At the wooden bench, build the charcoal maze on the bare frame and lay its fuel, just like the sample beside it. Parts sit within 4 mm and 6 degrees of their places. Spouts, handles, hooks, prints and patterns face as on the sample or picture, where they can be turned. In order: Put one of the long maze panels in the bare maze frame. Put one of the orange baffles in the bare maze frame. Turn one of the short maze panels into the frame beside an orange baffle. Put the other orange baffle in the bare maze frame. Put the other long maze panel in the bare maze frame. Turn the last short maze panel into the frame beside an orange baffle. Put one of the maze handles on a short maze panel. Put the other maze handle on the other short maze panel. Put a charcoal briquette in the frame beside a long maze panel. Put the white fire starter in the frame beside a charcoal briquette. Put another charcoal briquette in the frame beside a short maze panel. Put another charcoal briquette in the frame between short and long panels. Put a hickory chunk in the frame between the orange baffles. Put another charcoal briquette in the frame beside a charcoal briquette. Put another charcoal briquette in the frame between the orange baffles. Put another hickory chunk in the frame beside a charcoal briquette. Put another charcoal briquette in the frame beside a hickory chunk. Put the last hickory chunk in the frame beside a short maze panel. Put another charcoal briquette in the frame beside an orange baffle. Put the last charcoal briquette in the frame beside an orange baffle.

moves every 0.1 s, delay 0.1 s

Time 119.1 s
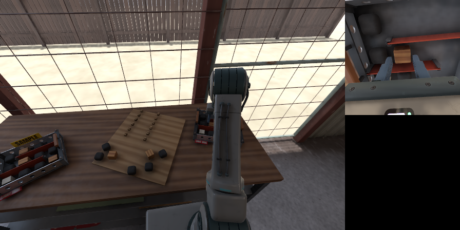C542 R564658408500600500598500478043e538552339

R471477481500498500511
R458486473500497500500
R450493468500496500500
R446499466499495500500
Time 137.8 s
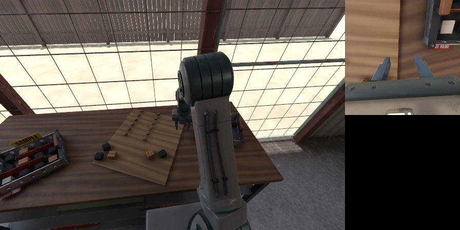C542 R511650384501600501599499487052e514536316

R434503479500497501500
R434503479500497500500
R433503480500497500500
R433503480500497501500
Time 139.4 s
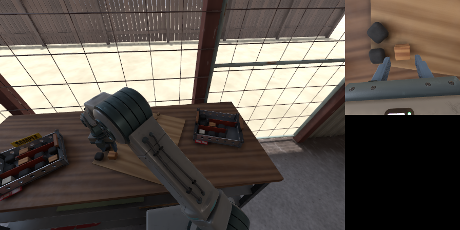C542 R419658356500600500600500498052e474552307

hold
hold
R501509500
R500518500
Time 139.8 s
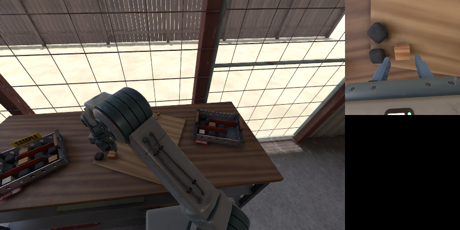C542 R419658356500600501600500498052e474552307

R500521500
R500519500
R501515500
R500511500
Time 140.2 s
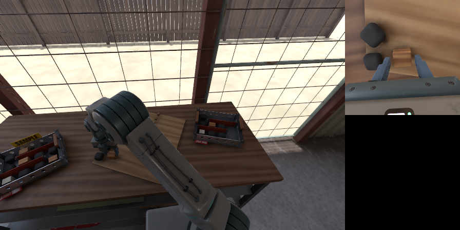C542 R419666356500600500600500498052e471555309

R500506500
hold
hold
R500500500500500500483
hold
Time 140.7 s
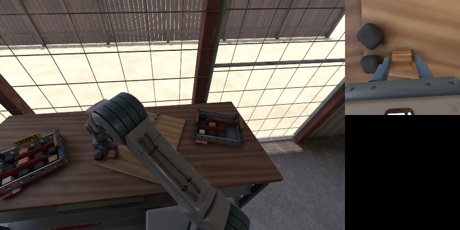C542 R419669356500600500600500498052e470557309

hold
hold
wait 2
R500485500
R502471501
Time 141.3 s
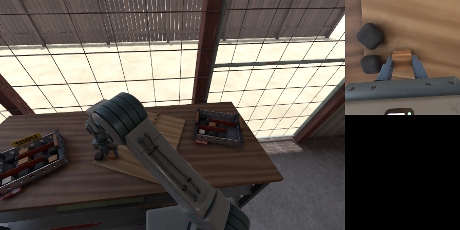C542 R419669356500600500600500498038e470557309

R510464504
R521466510
R537472518500501500500e524480497
R551479525e528480501
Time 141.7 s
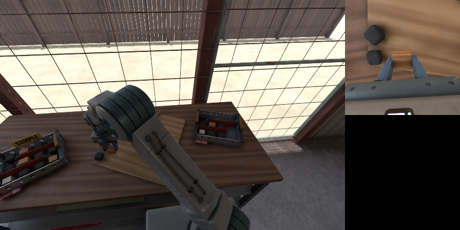C542 R423656358500600501600500498038e477549307

R559486528500502500500
R562492530500503500500
R563496530500503499500
R563496530500502499500
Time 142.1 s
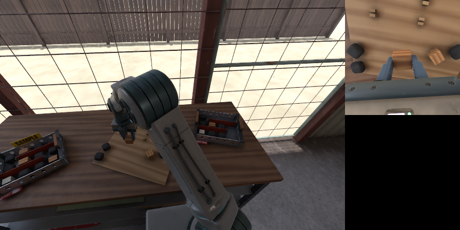C542 R447649369500600501600500495038e489542309

R563496530500502500500
R563496530500503500500
R563496530500503500500
R563496530500503499500
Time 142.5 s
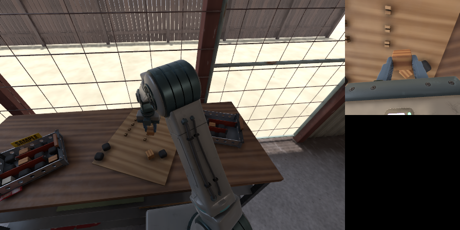C542 R474647382500600501600500491038e500539314

R563496530500503499500
R563497530500503500500
R563497530500502500500
R563496530500502500500
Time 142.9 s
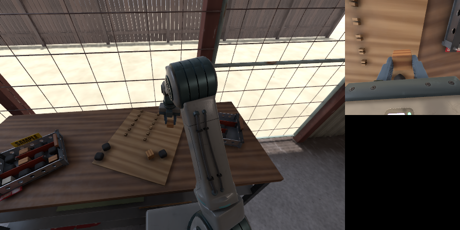C542 R501646394500600500599500487038e511540321

R563496530500503500500
R563496530500503500500
R563497530500503499500
R563497530501503499500
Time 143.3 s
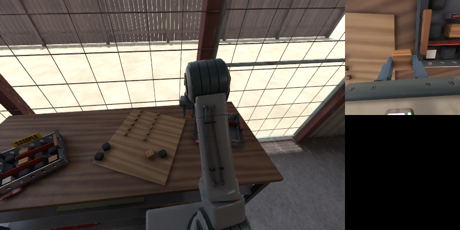C542 R528644407500600500599500483038e521545330

R563499530501502500500
R562502529500502500500
R556510526500502500500
R545518521
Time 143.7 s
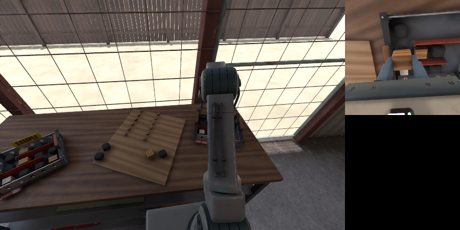C542 R555644420500600500598499480038e534554341

R529523513
R515524507
R505515503
R500505501
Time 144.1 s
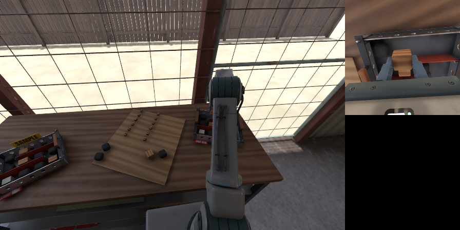C542 R569653426501600500598499479038e542564348

R499500500500501500500e495501501
hold
hold
R500511499
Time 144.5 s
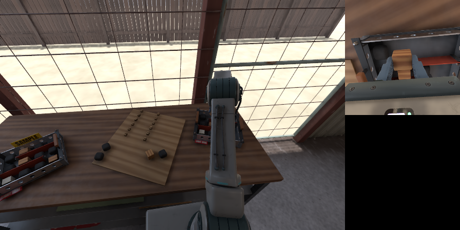C542 R569654426501600500598499478038e541566349

R500522499
R499527499
R500524500
R500518500
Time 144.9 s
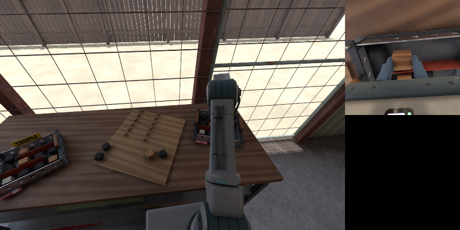C542 R569662426501600499598499478038e541568350

R500512500
R500506499
R500502500
hold
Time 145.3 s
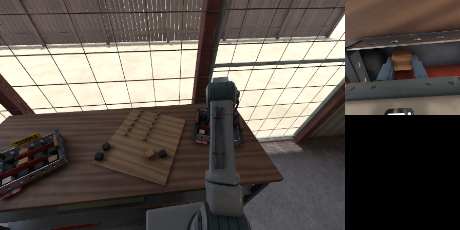C542 R569667426501600500598499478038e541571352

hold
R500500500500500500510
R500500500500500500505
hold
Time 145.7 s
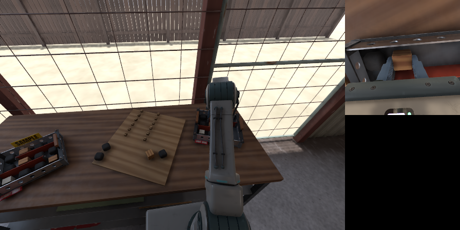C542 R569667426501600500598499478048e541571352

hold
R500498500
R500487500
R499473500
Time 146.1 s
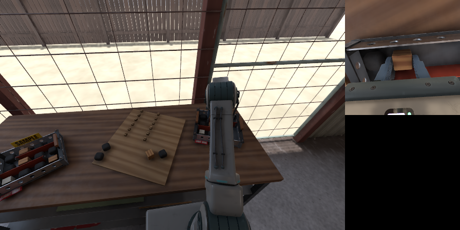C542 R569667426501600500598499478043e541571352

R497464498
R492462497
R478468492500501500500
R462477487500502500500
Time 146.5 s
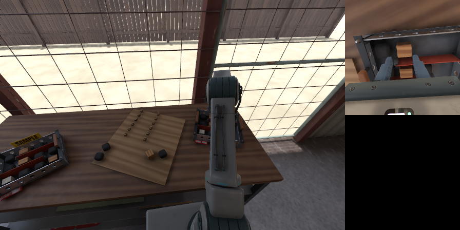C542 R566652425501600500598499478043e540564348

R448486482500505500500
R441494479500507500511
R437500478500508500500
R436502478499509500500
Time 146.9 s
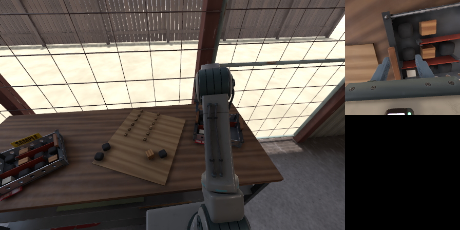C542 R547647418501600501596500472054e529553340

R436503478499510500500
R437504478500510500500
R437504478500509500500
R437504477500509500500
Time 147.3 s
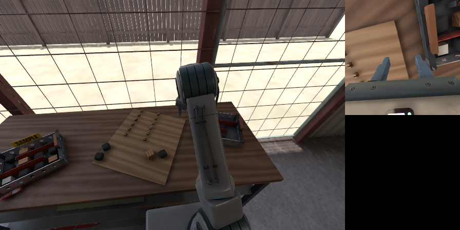C542 R516649408501600500590499457054e515548332

R437504478500509500500
R437503477500509500500
R437504478500509501500
R436504478500510501500e468504484
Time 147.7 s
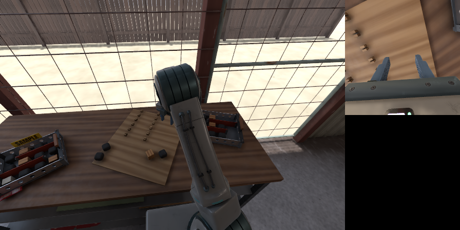C542 R489650399501600501584499445054e502546325

R437504478500510500500
R436504477500509500500
R437504478500509501500
R438504478500509501500
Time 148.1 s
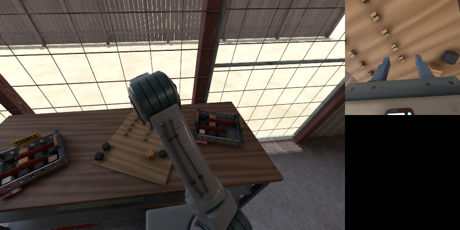C542 R462652389501600501575500434054e489548319

R437504478500509500500
R437504478500509500500
R437504478500510500500
R438504478500509500500
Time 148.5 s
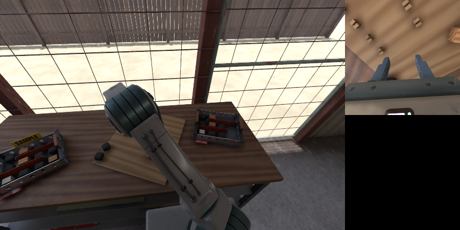C542 R435653380501600501565500424054e476554313

R441506479500507501500
R446508481500505501500
R459509485500503501500
R472509489
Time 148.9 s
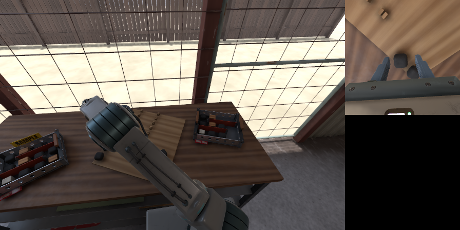C542 R411656371501600501558500418054e464564309

R487506495500501500500
R496502499
hold
hold
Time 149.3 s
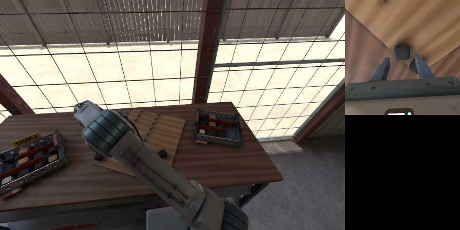C542 R405658370501600501556500417054e460569309

hold
hold
R500509500
R500517500
R501520500
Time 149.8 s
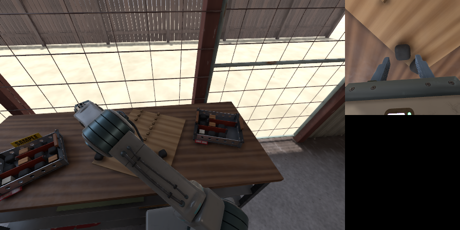C542 R405659370500600501557500418054e460569309

R501517500
R501513499
R500511500
hold
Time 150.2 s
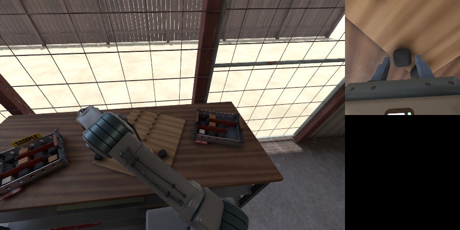C542 R406667370501600501557500418054e459572310

R500502500
hold
R500500500500500500482
R500500500
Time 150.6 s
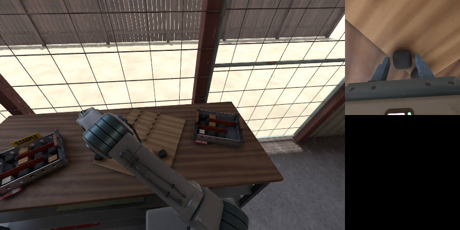C542 R405668370501600501557500418054e458573310

hold
hold
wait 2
R500486500
R501472500
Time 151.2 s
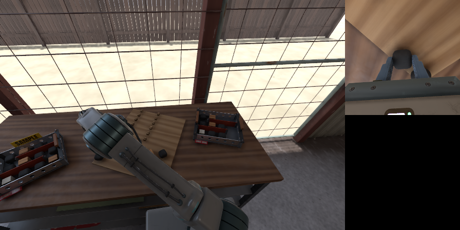C542 R405669370501600501557500418040e458573310

R509465502
R519467506500499500500
R535472512500498500500
R550478516500496500500
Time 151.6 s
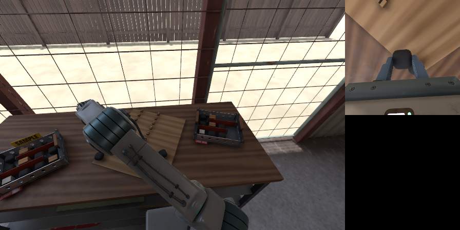C542 R409656371500600501557501418040e463565309

R560486518500494500500
R563492519500493500500e528475505
R564495519500492500500
R564496519500491499500
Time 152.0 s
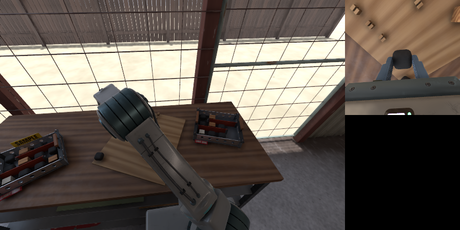C542 R433649378500600501563501423040e475553310

R565496520500491499500
R564497520500492499500
R564497519500492500500
R564497519499492500500
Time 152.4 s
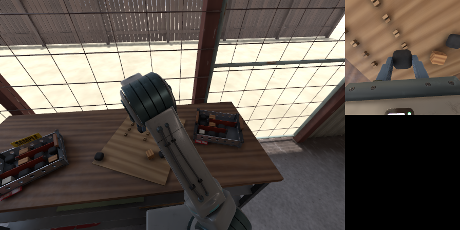C542 R457648385500600501572501431040e488546314

R564496520500492500500
R564497520500491499500
R564497519500491499500
R564497519500492500500
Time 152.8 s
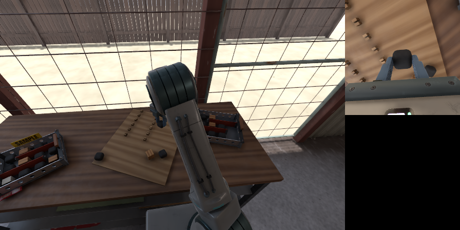C542 R488647394500600501581500441040e500543320

R564497520500492500500
R565496520500491500500
R565497520500491499500
R564497519500492499500e525508516
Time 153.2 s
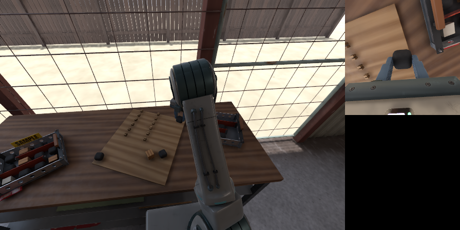C542 R515645402500600500588500452040e513543326

R564497519500492500500e526510517
R564497519500492500500
R565497520501492500500
R564498520500491500500
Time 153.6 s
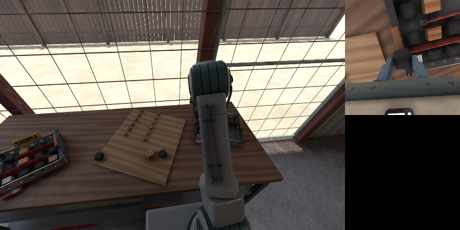C542 R543644410501600500593500463040e525547334

R564500519500491500500
R562504519500492500500
R555511516501495500500
R545518513501497499500
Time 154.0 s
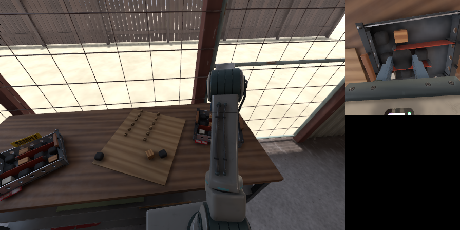C542 R570644419500600500597500475040e540556342

R528523509
R514523505500499500500
R504515501
hold
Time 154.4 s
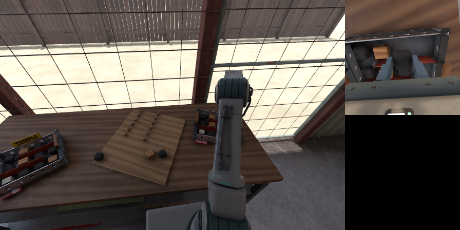C542 R583653423501600500598499478040e548565348

hold
hold
R500512501
R500523501
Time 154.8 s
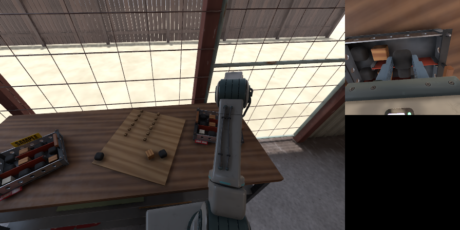C542 R584654423501600500598499479040e548566348

R500527500
R500523500
R500517499
R500513500
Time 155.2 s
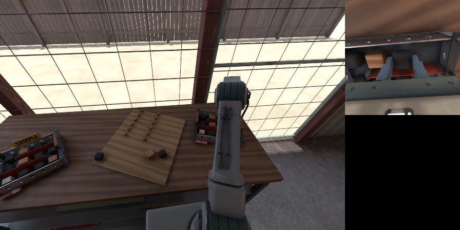C542 R584664423501600500598499479040e549570350

R499507500
hold
hold
hold
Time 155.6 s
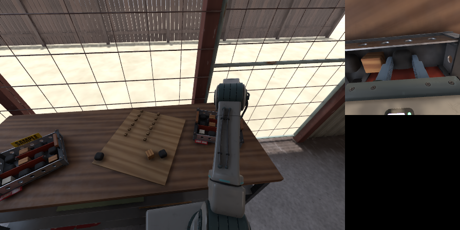C542 R583667423501600500598499479040e549572351

R500500500500500500510
R500500500500500500505
hold
hold
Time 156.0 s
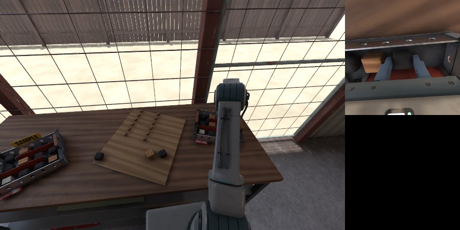C542 R583667423501600500598500479045e549571351

R501498500
R501486500
R500472500
R496463498
R491463495
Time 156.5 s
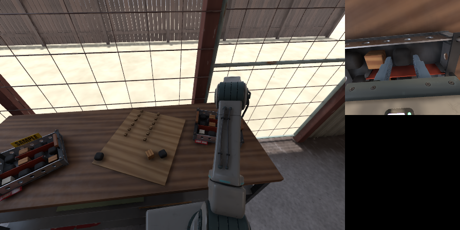C542 R584662423501600500598499478045e549569350

R479469488500498500500
R465477480500496500503
R452487472500492500500
R444495468500489500500e468467473
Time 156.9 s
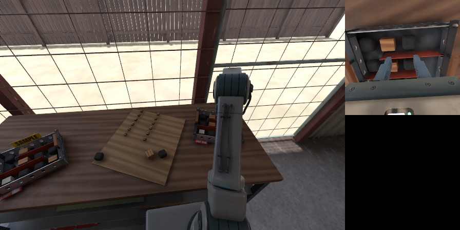C542 R575649418501600501598500481048e543557343

R441501466500487500500
R441503465499487500500
R442504465499488500500
R442505466500488500500
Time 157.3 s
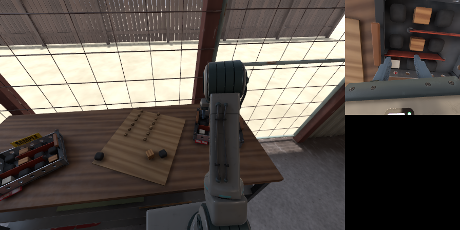C542 R551648404501600501600499499048e531544331

R441505466500487500500
R441504465499487500500
R441504465499487500500
R441505466499487500500
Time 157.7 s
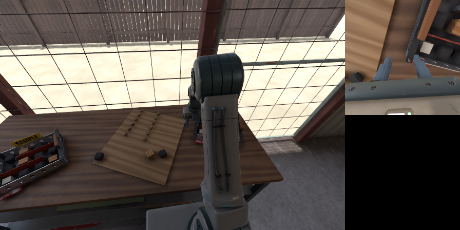C542 R525650389501600501598499518048e522537320

R441505466500488500500
R442505465500488500500
R442504465500487501500
R442505466499487501500
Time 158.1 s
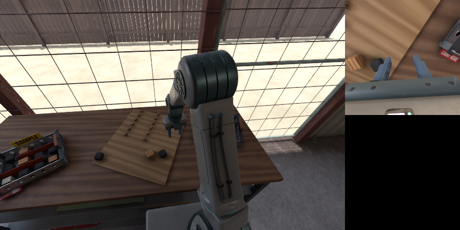C542 R500652374501600501593499535048e514534312

R445506468499489500500
R450508471500492500500
R462509477500495500500
R474510484
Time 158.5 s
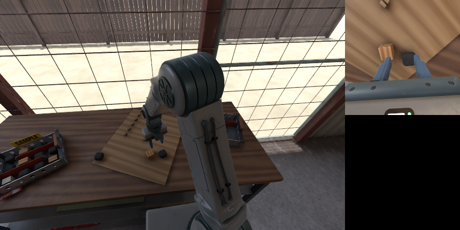C542 R477655361501600501586499550048e506534307

R487507492500499501500
hold
hold
hold
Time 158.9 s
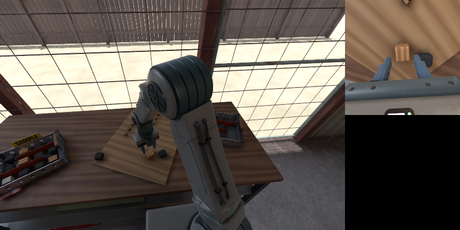C542 R470658357500600501585499552048e503535307

R500509500
R500518500
R500521501
R500519500
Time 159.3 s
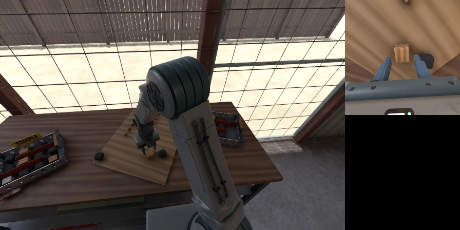C542 R470662357500600501585499552048e501536309

R500515500500500500500
R500511500
R500506501
hold
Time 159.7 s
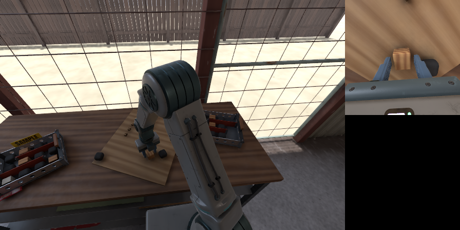C542 R470668357500600501585499552048e498539313

hold
R500500500500500500483
hold
hold
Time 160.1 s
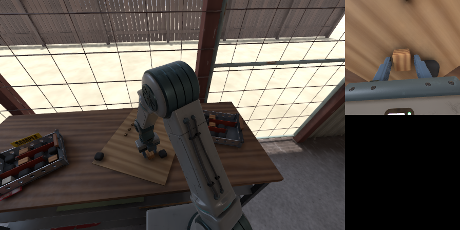C542 R470669357500600501585499552046e498540313

hold
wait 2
R501486500
R503473500
R513468502500499500500
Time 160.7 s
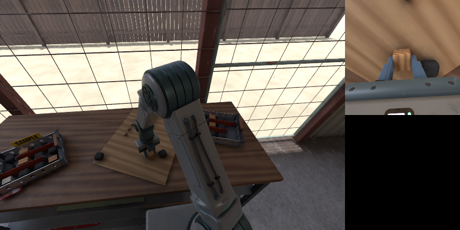C542 R470667357500600501585499552034e499539312

R526471506500498500500
R542477511499494500500
R556483513499490500500
R563491514500488500500
